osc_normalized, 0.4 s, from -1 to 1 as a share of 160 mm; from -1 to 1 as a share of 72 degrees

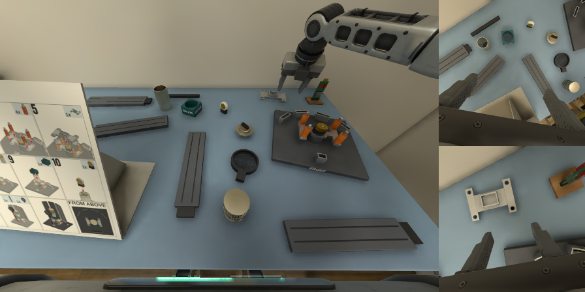R 631 -262 86, 31 -7 -95, -22 -98 0, 63. L 464 197 361, 19 -18 -97, -71 -70 0, 110. Base. Head 0 50. Camera 117 0 363, 64 0 -77, 0 -100 0

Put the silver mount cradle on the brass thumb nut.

[0.377, 0.137, -0.074, -0.039, -0.148, 0.008, -0.15, 0.000, 0.000, 0.000, 0.000, 0.000, 0.000, -1.00, 0.000, 0.000, 0.000, 0.000, 0.000]
